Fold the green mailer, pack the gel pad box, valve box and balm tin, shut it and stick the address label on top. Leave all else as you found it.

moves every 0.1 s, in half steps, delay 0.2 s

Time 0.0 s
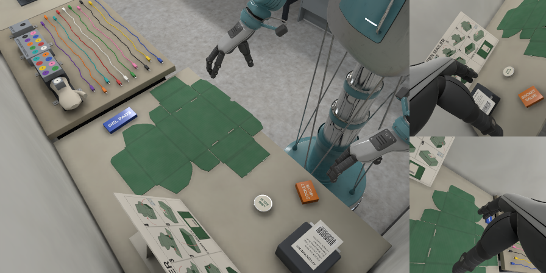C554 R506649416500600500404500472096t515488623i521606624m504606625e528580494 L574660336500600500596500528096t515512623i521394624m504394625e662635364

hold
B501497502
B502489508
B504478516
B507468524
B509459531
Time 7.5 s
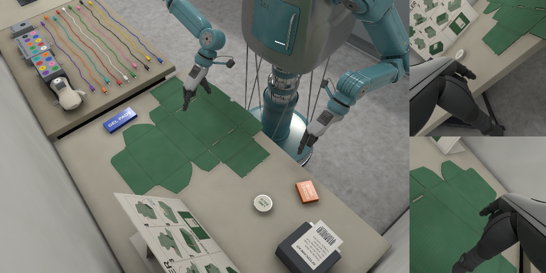C554 R475700434500600500424500435072t515488623i516605624m506544576e455631509 L571710390500600500576500565072t515512623i516395624m506456574e648676446

R493502533489478505500t500510501i500490501 L463506515500516502500t500490501i499515501
R486504557483462506500t500512501i500488501 L442508524497528504500t500489501i500515496
R484504566481456505500t500511499i500487495 L433508529497532506500t500489500i500513490
R487504559483462506500t500510494i500487488 L440508526499528506500t500489495i501513483
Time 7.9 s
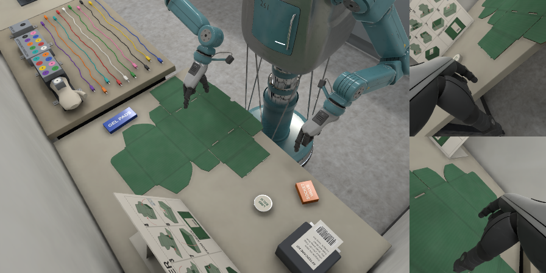C554 R475700437498600497429497430065t515492624i516600625m506544575e453631514 L568711391499600500579501562062t515508624i515404625m506456574e646677444

R494504544487472504500t500512487i500487483 L457506518499522504500t500488488i501511487
R504502525492478501500t500512484i500489488e499534564 L470504512500516502500t500488483i501508493
R501502520494482501500t501510488i501495494e516586583 L474504510499512504500t500491487i500502499
R492504525493486503500i500497499e529600593 L474504510499510504500t500496497i500502500
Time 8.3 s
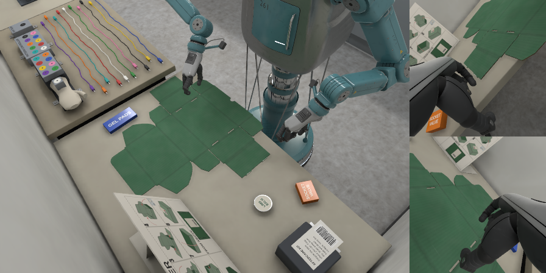C554 R472700449497599483453484413036t516511616i516579611m506544574e447631534 L555712396496600499590504543034t516489617i516424608m506456574e642679438

R486504530491486505500t500503498i500497500e532576587 L474504512500512502500t500496501i501507498m500500498
R486502540487476506500t500502499i500499499e527536593 L461506517500520502500t500498499i500501500m500500499
R484504554485464508500t500504499i501497499m500500499e520498602 L442510522499526504500t500499497m500500501
R483504564483458508500t500501500i500499500m500499500e518476602 L433508529497530506500m500500501
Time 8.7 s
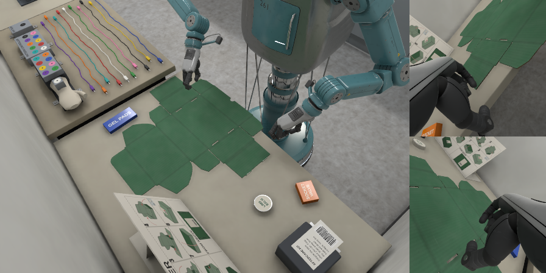C554 R471701454497597477464478409026t516518607i516574608m506544574e452647552 L549713399494600499594506534024t516482610i517430607m506456573e640680435

R485506564481456505500t500501500i500498500m500499500e518466587 L433508529497532506500t501498499i500499500
R487506563481456505500t500503499i500496499m500500498 L433510527499532506500t501495499i501505498m500500499
R487504559481458505500t500499500i500500501m500501500 L436510525499530506500t500499500i500500499m500501500
R488500539487474504500t501500500i500502500 L457506518499520504500t500499500i500499500m500500501
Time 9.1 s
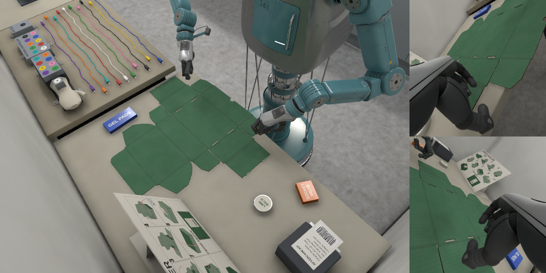C554 R468702467501594465494465407022t516520606i517572607m506543574e456644572 L535715405490600499599510512023t516481607i517427608m506456574e631683429

R494500515494490501500t500499501m500500501 Lm500500501
Ri500501500
hold
L500500500
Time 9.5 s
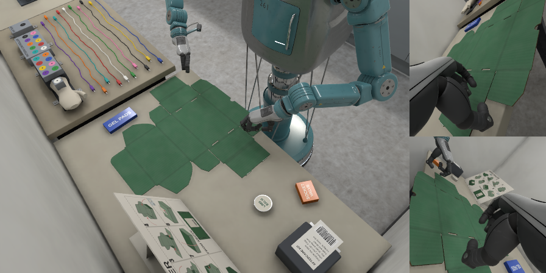C554 R466702473505591458510458410022t517521606i517573607m506544574e456635578 L527716408488599500599512501021t516479606i517428607m506457575e624684425

hold
hold
R502498498501502496500
R506496499502506486500
R510494499502512474500
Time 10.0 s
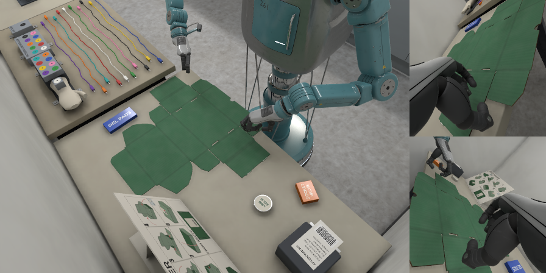C554 R466702473505591458510458410022t516521607i517573608m506544574e456635578 L527716408488599500599512501021t516478606i517428607m506457575e625684425

R512492498501518462500
R517488496503524450500
R519484495505530440500
R519480493506534428500
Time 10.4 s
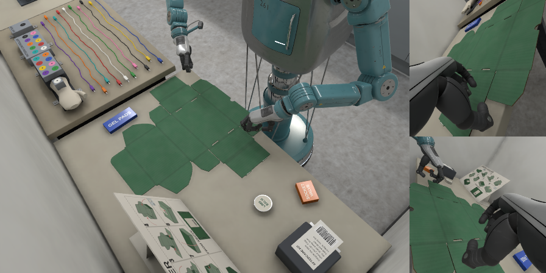C554 R469700473521588458491459409022t516521607i517573608m506544574e456635578 L527716408488599500599512501021t516478606i517428607m506457575e625684425

R517474492508538416500
R512470490509542408500
R508466487510548400500
R500464486509552392500
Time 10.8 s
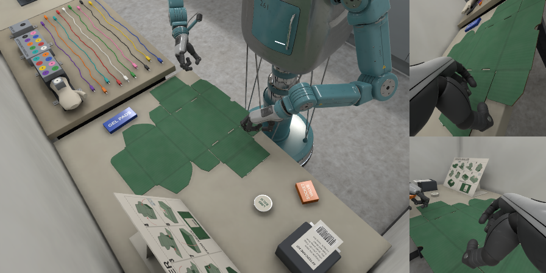C554 R474695471554569453450481415022t516521607i517573608m506544574e456635578 L527716408488599500599512501021t516478606i517428607m506457575e625684425

R492466487511554384500
R482468485511556378500
R471472488512560372500e498494500
R465482491513562368500e498494500
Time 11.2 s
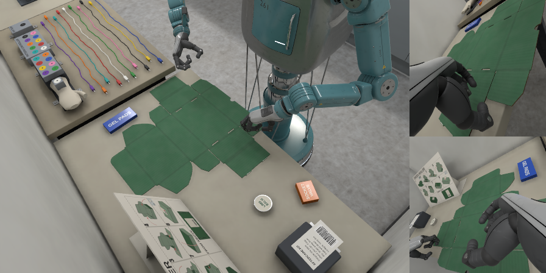C554 R474685467569521431430540441022t516521607i517573608m506544574e456635579 L527716408488599500599512501021t516478606i517428607m506457575e625684425

R458492496513564367500e500496502
R457504502513564365500e502498502
R458516508513564365500
R464526511513566367500
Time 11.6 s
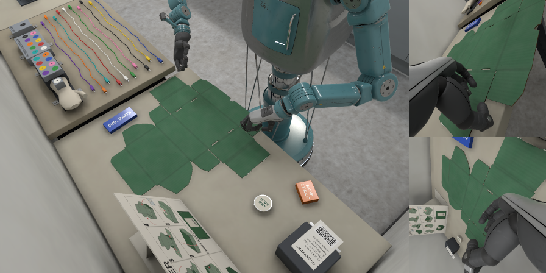C554 R465680465527478406480594472022t516521607i517573608m506544574e456634579 L527716408488599500599512501021t516478606i517428607m506457575e625684425

R473534516513566368500
R483540520512564372500
R492542525511562378500
R500540526513562385500
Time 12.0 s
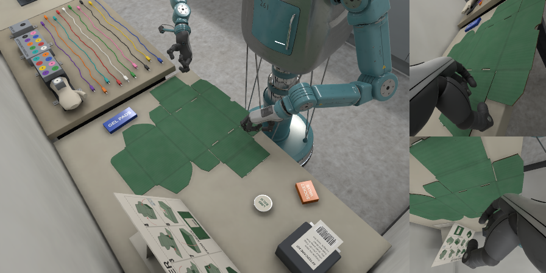C554 R456686467468488406550583473022t516521607i517573608m506544574e456634580 L527716408488599500599512501021t516478606i517428607m506457575e625684425

R508540525512560391500e497492495
R517536523511556396500e498496498
R523530520509552406500e500498500
R526524518510548417500e500498502
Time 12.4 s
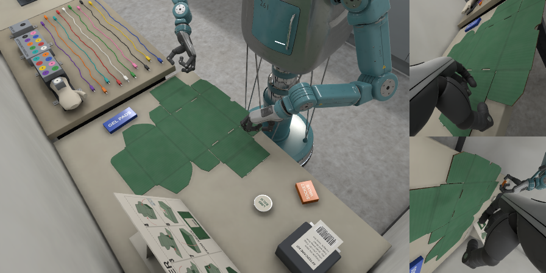C554 R456697474441545433579519442022t516521607i517573608m506544574e457634580 L527716408488599500599512501021t516478606i517428607m506457575e625684425

R524518516509542426500
R522514513509536437500
R519510511508530447500
R515506508506526458500
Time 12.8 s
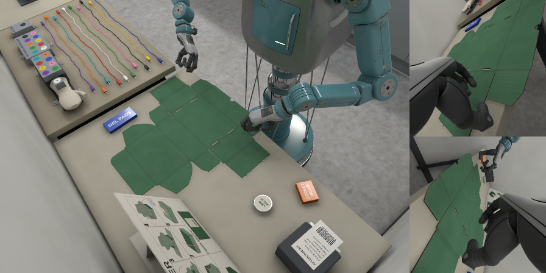C554 R462704478460580455555482418022t516521607i517573608m506544574e457634581 L527716408488599500599512501021t516478606i517428607m506457575e625684425

R511504506504518470500
R508502503503510482500
hold
R502500500500502498500
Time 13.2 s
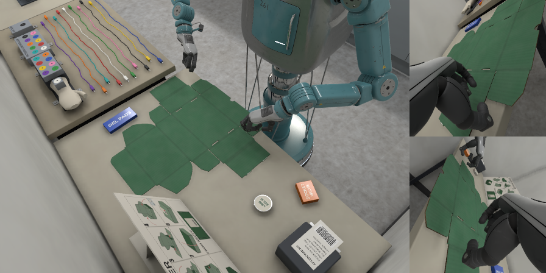C554 R465705480477591464534473410022t516521607i517573608m506544574e457633581 L527716408488599500599512501021t516478606i517428607m506457575e625684425

hold
R500500500
hold
R501512496503506496500 L500510500
R503526492506516489500 L498520502
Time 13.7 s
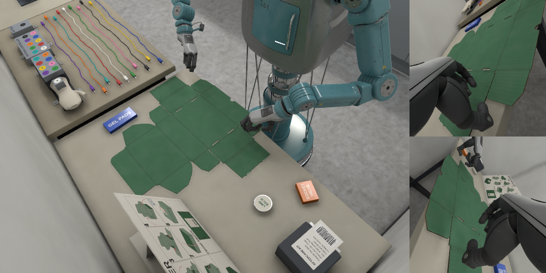C554 R466705480478591465532473409022t516521607i517573608m506544574e457633581 L527716408488599500599512501021t516478606i517428607m506457575e625684425

R503536490508522485500 L498528502
R503536490510524483500 L496528501
R503536490510524483500 L498528502
R503538492510524485500 L498528502
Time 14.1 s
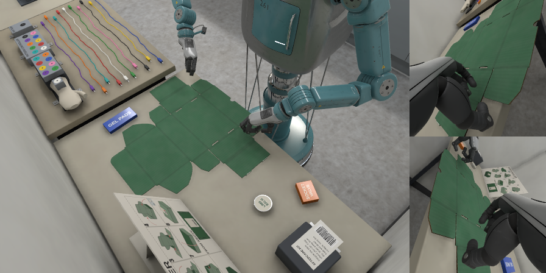C554 R466710479481594470522474406022t516521607i517573608m506544574e457638579 L527720408488599500599512501021t516479606i517428607m506457575e625684426

R503538490508524485500e497524475 L498520502
R503536490509524483500e498524473
R503536490510524483500 L500508500
R503538490510524483500 Lt501501501
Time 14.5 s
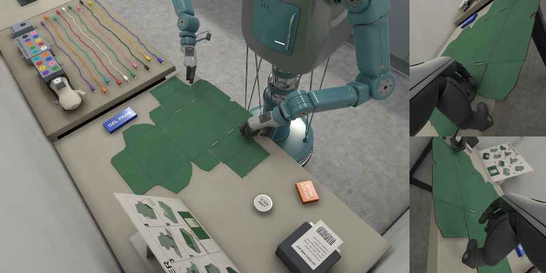C554 R467718478489597480502480402022t516521607i517573608m506544574e457644574 L526725408488599500599512501021t516478606i517428607m506457575e624685427

R501526492506516489500
hold
R500508500t501500501 Lt501502502
R500508500500500500500
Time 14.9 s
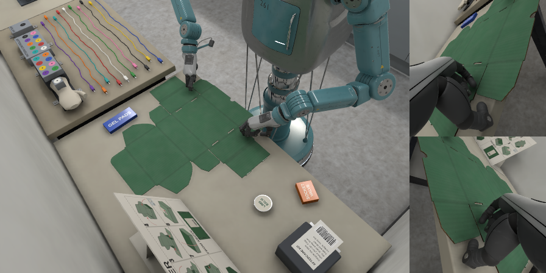C554 R468724476497599487484487402022t516521606i517573608m506544574e457648569 L526725408488599499599512501021t516478605i517428607m506457575e624685427

hold
R505506493t502499501 L492506511
R512502484500498500500t502499502 L482502524t501502503
R515494482503498505500 L480496525496500497500
R512486488511498510500 L487488520489500490500t503501502
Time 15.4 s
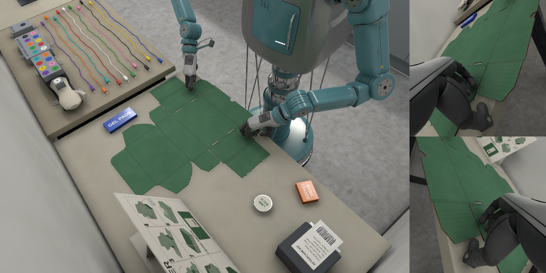C554 R468725476497599488483488402021t516522605i517573608m506544574e457649569 L526725409488599499599512501021t516479606i517428607m506457575e624685427

R512478486518498517500t505501500 L487480518482500485500t506499500
R514468484523498522500 L486470516475500480500t507497499e454514510
R519464481527500524500t507503498 L485466520473500476500t508496497
R524466477529500524500t508504497e486502417 L482466524473498476500t509494497
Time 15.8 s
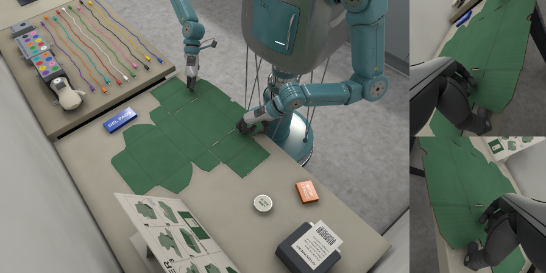C554 R469723474492600495484494401024t513519608i517573608m506544574e455649564 L524723411494600493600506500025t512483609i517428607m506457575e619687428

R528466474522498517500t508505497e489502420 L478468529480498483500t509493496
R533466468511498508500t509506497e495502435 L473468536491498493500t510492496
R538472461t510507497e500506441 L465472544t510491496
R541482455t511507497 L459480549t511491496
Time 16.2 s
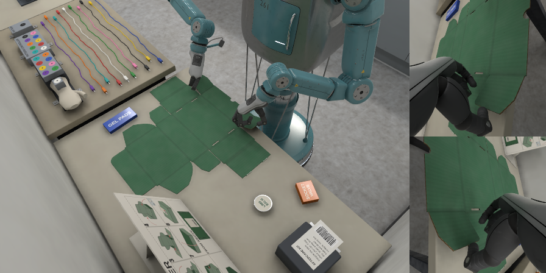C554 R471715472474595516484512402026t512518608i517573608m506544574e452648550 L522715413512595472599488501027t513484608i517427607m506457575e607689429

R541496453t511506498 L457498548t510492497
R539510453t510504499 L457512546t509494498e463504519
R536520459491502495500t507501501 L464520539507498507500e488500502
R531526464478500485500t503498502 L469524534519498519500t502500501e514502504
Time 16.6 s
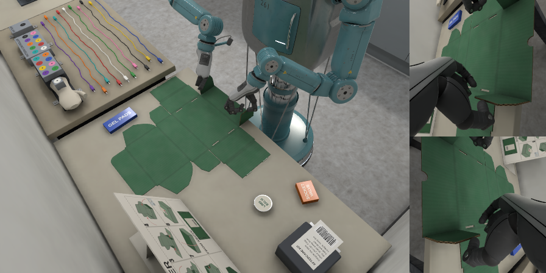C554 R479708464473595517485513402019t518524604i517573608m506544574e453649538 L515708422512595472599488500019t520476603i517427607m506457575e596690432

R528530472469500477500t502496503 L473528532529500526500t499502502
R522534475468500473500t498496502 L478534529532500529500t497503503
R517540478471500476500t497496502 L485540520527500524500t496504503
R512544484476500482500t495497502 L490546513521500519500t495504503
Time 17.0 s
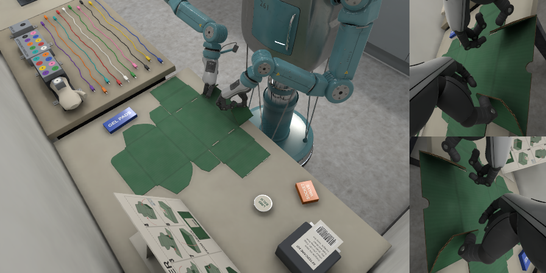C554 R486713455483598505484502401019t524525605i517573608m506544574e456655536 L507713431502599484600498500017t525474604i517427607m506457575e597691434

R507534491485498490500t497497501 L493534507512500512500t496504502
Rt496498501 Lt496503501
R495486505505500505500t497499500 L503484496493500495500t496502500
R490458511518502515500t497500500e482470473 L508458489482500485500
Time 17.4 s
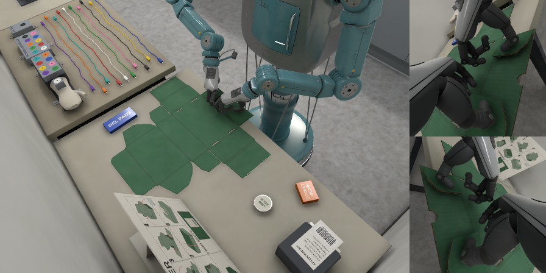C554 R490721451497599489484488402022t520521607i517573608m506544574e459661543 L504721435488599500599512501021t519478607i517427607m506457575e604692436

R485448518527500524500t498500500e478458458 L515448482473500478500t498501500
R478454525532500529500t498500500 L522456475468500473500
R473464532531500525500t499501500 L527466468471500474500t500499500
R470472538525500520500 L529472464477500478500t501499499
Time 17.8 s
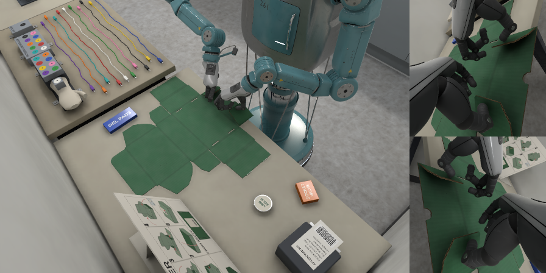C554 R487715453488599499485497401023t517520607i517573608m506544574e456656539 L506715432497599488600503500023t515480607i517427607m506457575e599691435

R464480541516500512500t501501499 L536480459486500486500
R459486547 L539486453
R451488533491500493500 L524488447511500508500
R442488510475500478500 L500488441525500522500
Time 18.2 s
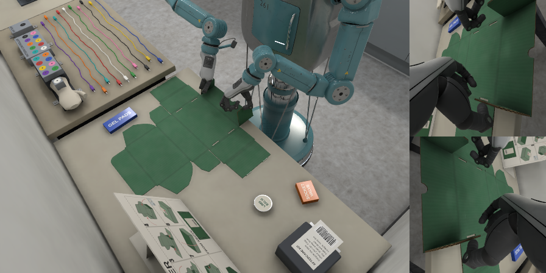C554 R480708462473595516484512402022t516521607i517573608m506544574e453650537 L513708424512595472599488501022t516479606i517427607m506457575e595689429

R436490493466500471500 L483490437534500529500
R431490488466500471500e499470575 L477492434534500529500
R424498481473500478500e496474540 L468498429527498522500
R417510470482500485500 L457510423516498514500
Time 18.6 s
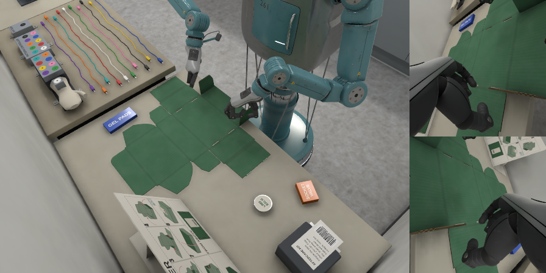C554 R469706465486599502485500401022t517521606i517573608m506544574e451645554 L514706412500599486600500500022t516479606i517427607m506457575e603687423

R413520459 L447520420507500507500
R412524455 L443526419
R412530453 L441530421
R412534453 L440534423
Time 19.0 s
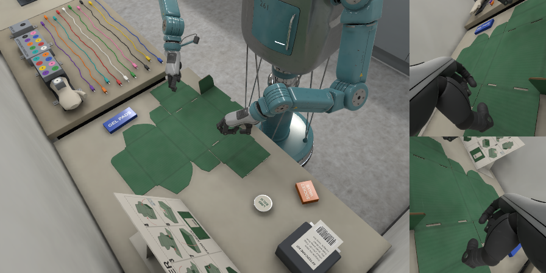C554 R452708458498599489484488402022t517521606i517573608m506544574e450641557 L505708397489599500599511501022t516479606i517427607m506457575e599685417

R416540454 L440540425
R420546454 L440546429
R444534466e511516439 L458536454
R476516486e506508473 L482516483
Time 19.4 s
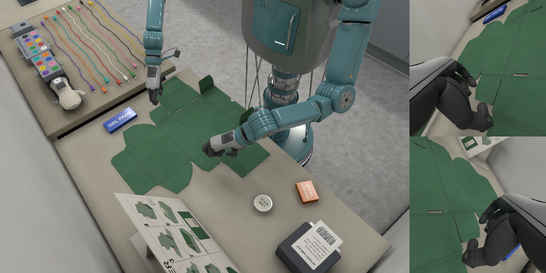C554 R434715448498599489484488402022t517521606i517573608m506544574e449641542 L493715380488599501599512501022t516479606i517427607m506457575e585679410

R496504499498500502500e501500494 L498504500
L500500502
R498500500500500500500
hold
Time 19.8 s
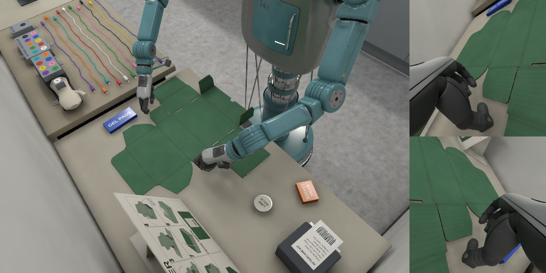C554 R427719444497599488484488402022t517521606i517573608m506544574e450643534 L487719373488599500599512501022t516479606i517427607m506457575e577675409

hold
R505522495 L497522504
R510540487 L491540505
R517534478 L484532514
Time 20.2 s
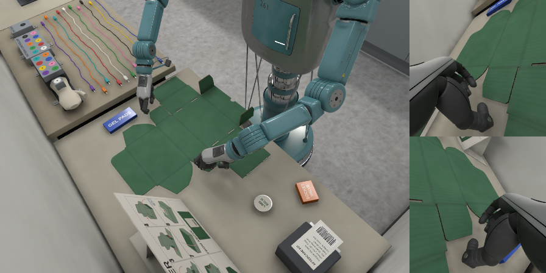C554 R427719444497599488484488402022t517521606i517573608m506544574e450643534 L487719373488599500599512501022t516479606i517427607m506457575e577675409

R520510475502500502500 L479508521498500500500
R517494482507500507500 L485494518493500495500
R514484484515500510500t502500501 L488484514488500488500t503499501
R512474484522500517500t505501500 L486474514478500483500t506498500
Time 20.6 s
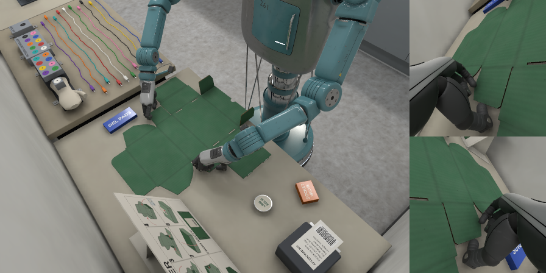C554 R429724440496599489484488402022t515521606i517573608m506544574e452646530 L485724375489599499599511501023t514480606i517427607m506457575e575675410

R517466482525500522500t506502499 L485466518473500478500
R519466479527500524500t507503498 L482466524471500476500t508496498e474486498
R522468473527502524500 L478468527473498478500e470482498
R527468468518502515500t508504498 L473470532482498485500t509495497
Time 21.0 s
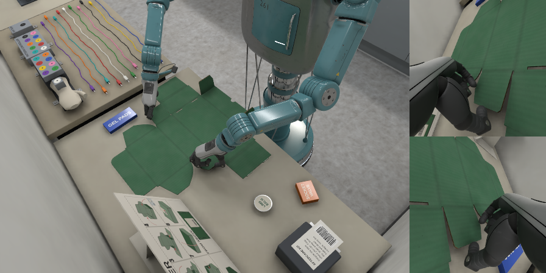C554 R430720439484599503485501401024t512519608i517573608m506544574e451640525 L484720376501599484600499500024t512482608i517427607m506457575e572674410

R534468462507500505500t509505498 L468470538t510494497
R539476457t509506497e511484463 L463478545500500498500
R541486451500500500500t510506498 L461490549t510494498
R544502450 L461504549
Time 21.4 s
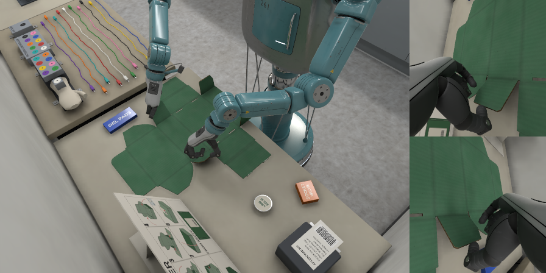C554 R433712435473595517484512402025t513519607i517573608m506544574e453634517 L481712380512595470599488501023t513481606i517427607m506457575e567670410

R539514455498502498500 L463516545502498500500
R534524460487502490500t504501501 L466524540513498510500t504500501
R529528466477502480500t502498502 L471528536523498522500t501503502
R524534473469500475500t500497502 L477532531531500527500t501504503
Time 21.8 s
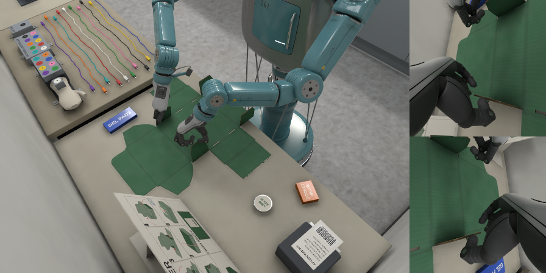C554 R442709425474595516484512402018t521525604i517573608m506544574e456633509 L472709390512595472599488501017t522474603i517427607m506457575e560669414

R520538477467500475500t499496502 L480538525531500527500t498504503
R515544482473500478500t499496502 L485544518525500524500t496504503
R510544487480500483500t498497502 L490544513520500517500t495503502
R507528493t497498501 L495530505511500510500t496503501
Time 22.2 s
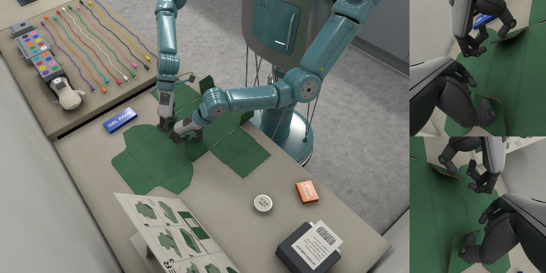C554 R448716418490599497485496401020t522523605i517573608m506544574e458642511 L466716398496600491600504500020t523477606i517427607m506457575e561672418

R502508498t496498501 L498506500502500502500t497502500
R495476505509500509500t495499500e488474498 L505476495489500492500t497501500
R488454514519500519500 L510454487478500483500
R481448521529500524500t497500500 L517448478471500476500
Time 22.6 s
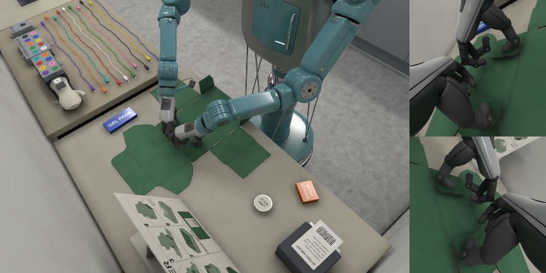C554 R450721416497599489484488402023t520520607i517573608m506544574e460647511 L464721400488599499599512501023t518480607i517427607m506457575e562674420

R476458527532500527500t498500500 L522456473469500473500t499499500
R473466532529500522500t500501500 L529466466473500476500t500499499
R471474534522500517500t501501499 L529474464479500481500
R478484523513500510500 L520486477488500488500
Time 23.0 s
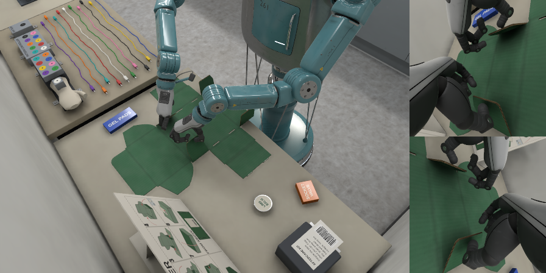C554 R446712421481598507485504401023t515520607i517573608m506544574e457637509 L468712395504598481600496500023t516480607i517427607m506457575e560671416

R493496509 Lt501499500
hold
L500500500
hold
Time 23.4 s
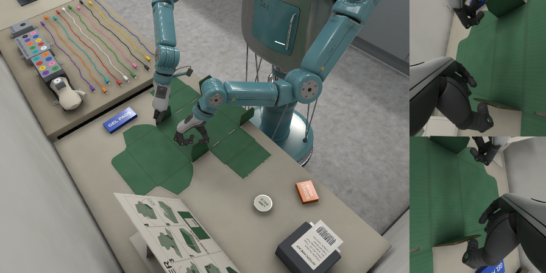C554 R441708426473595517484513402022t516521606i517573608m506544574e456633510 L473708390513595471599487501022t516479606i517427607m506457575e560669414

hold
R503504507499482494500t501505500i500495500 L508504501506518501500t500495500i500505501
R508508515497462490500 L516508502512538502500
R507508519496454487500i501495500 L520508503514546502500i501505500
R505508519496454485500i501495500 L520508505514546502500t501498500i501505500
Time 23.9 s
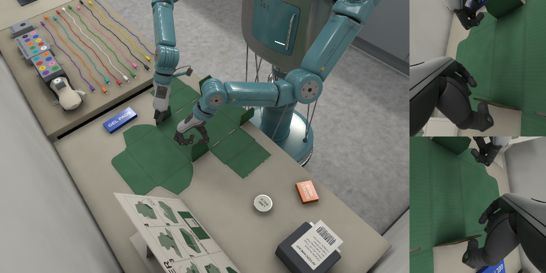C554 R441708426473595516486513402022t516521606i517572608m506544574e455633511 L473708390512595471599487499022t517479606i517428607m506457575e561669413

R506508517496454485500t501501500i501495500 L518510503516546502500i501505500
R506510517496454485500t500502500i500495500 L518510503516546500500t500498500i500505500
R505510519498454486500t500503500i500495500 L518508503514546500500t500497500i500505500
R505510519498452488500t500504500i500495500 L518508503514546502500t500496500i500505500
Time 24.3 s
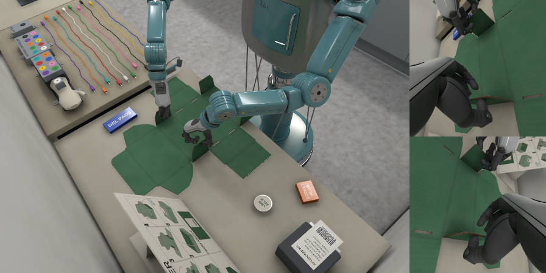C554 R443710430480598505523509403013t517526606i518565608m506544574e453636517 L477711391501598480592491462013t517474607i518435608m506457575e565668409

R506508517496452487500t501504500i501495500 L520508503514546502500t501496500i501505500
R506508515496456487500t501504500i501495500 L518508503514544500500t501496500i501506500
R505506509497472492500t500504500i500495500 L510504501508528499500t500496500i501506500
Rt500503500i501495500 L502502502504510501500t500496500i501506500
